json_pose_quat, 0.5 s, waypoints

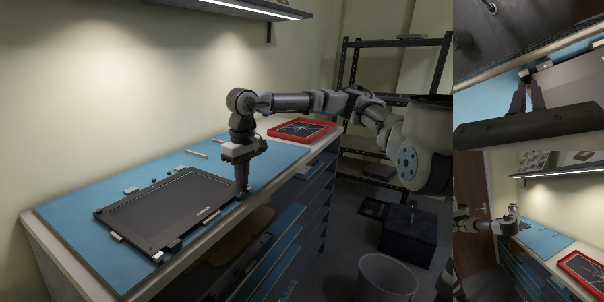R 641 -41 41, 0 0 -100, 28 96 0, 11. Base. Camera 345 513 376, 49 -79 -36, -85 -52 -2
{"arm": {"position": [0.641, -0.041, 0.041], "rotation": [0.001, 0.143, 0.990, -0.001], "gripper": 0.011}, "base": [0.000, 0.000, 0.000]}

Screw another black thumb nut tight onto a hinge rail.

{"arm": {"position": [0.641, -0.041, 0.042], "rotation": [0.000, 0.687, 0.726, -0.001], "gripper": 0.000}}
